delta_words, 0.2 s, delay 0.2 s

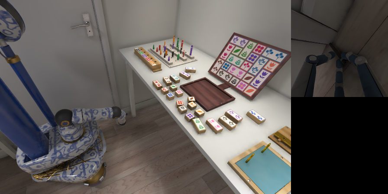R -314 1290 1097, -29 69 66, 29 72 -63, 16, tips 0 -22 147, 12 6 149, -12 6 149. Base. Camera 1312, -1 65 76, 100 2 0

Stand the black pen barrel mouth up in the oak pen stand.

R right 5 up 20 near 12 close 15t500500500i495499498m505499498 B500500500
